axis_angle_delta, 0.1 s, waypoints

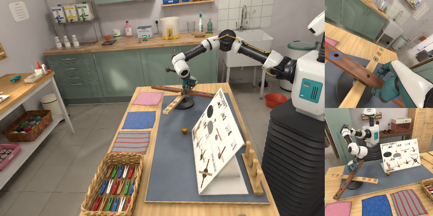R 346 -612 125, 2 -4 -100, -88 -47 0, 29, tips 16 24 124, 24 69 125, 7 68 125, -10 43 56, -22 42 51. Base. Camera 1126 396 770, -43 -74 -51, -83 55 -10

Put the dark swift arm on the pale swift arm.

position: -0.3 -0.1 -0.2; rotation: -0.04 0.03 -1.00 1.9; gripper: 1.5; thumb: 0.4 4.2 -2.0; index: -0.3 -2.3 -0.8; middle: -0.2 -2.1 -0.9; ring: 0.0 -0.1 0.0; little: 0.1 -0.1 0.0
base: 0.0 0.0 0.0
